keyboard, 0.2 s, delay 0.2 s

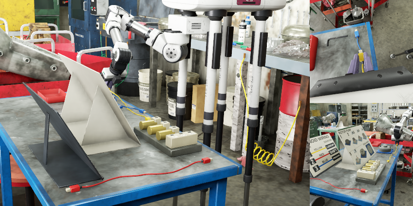R -215 478 1996, -36 77 53, 83 1 56, 15. Base. Camera 527, 1 27 96, 100 -3 0

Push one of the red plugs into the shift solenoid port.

> a7 f10 w16 e2 x7
